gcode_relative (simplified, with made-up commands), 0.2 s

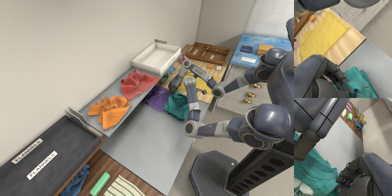R 579 -163 150, 19 11 -98, 11 99 13, 0, tips 16 44 122, 22 58 125, 4 56 124, -13 53 121, -28 55 109. L 429 -152 149, 9 12 -99, 11 99 13, 0, tips 16 -43 122, 21 -58 125, 4 -57 125, -13 -54 122, -27 -55 110. Base. Camera 240 657 978, 43 -56 -71, -84 -54 -8

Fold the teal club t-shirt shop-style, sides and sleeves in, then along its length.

T1 G91 G1 X-0.5 Y-3.2 Z-0.3 A0.4 B-0.1 C-0.2 S0.0
T2 G91 G1 X-0.3 Y-3.0 Z-0.3 A0.1 B0.0 C0.0 S0.0
M100 (base) -2.8 -45.4 -0.1
